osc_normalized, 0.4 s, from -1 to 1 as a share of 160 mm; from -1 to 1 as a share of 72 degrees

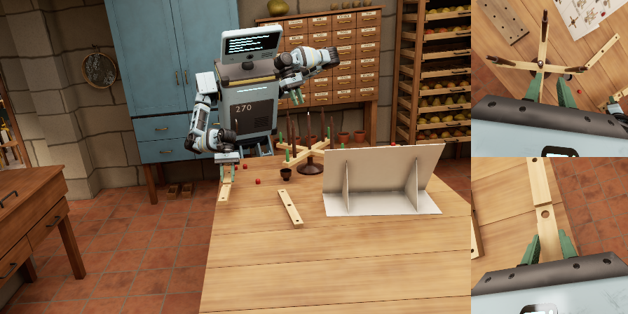R 661 -269 886, 59 -18 -78, -28 -96 1, 35. L 518 136 1152, 37 19 -91, 47 -88 1, 30. Base. Camera 2129 -456 1567, -92 15 -36, 20 97 -11

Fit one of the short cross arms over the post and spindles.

[0.002, -0.001, 0.094, 0.000, 0.000, 0.000, 0.99, 0.000, 0.000, 0.000, 0.000, 0.000, 0.000, 0.45, 0.000, 0.000, 0.000]
